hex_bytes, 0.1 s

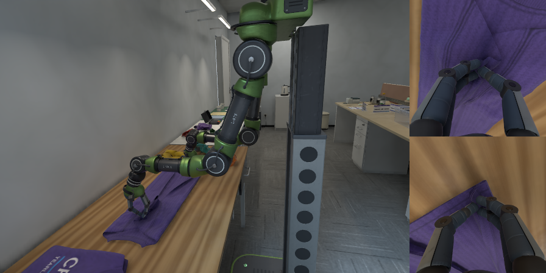R -92 603 1362, 25 97 -6, 77 -24 -58, 0, tips 0 -7 145, 12 6 147, -12 5 146. L -320 593 896, 20 98 -5, -98 20 -7, 0, tips 0 8 145, 12 -4 147, -12 -5 146. Base. Camera 1411, -2 27 96, 100 6 0

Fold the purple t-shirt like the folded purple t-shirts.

800800800800800800FFF800800800800800800800800800800800800800800800FFF800800800800800800800800800800800800
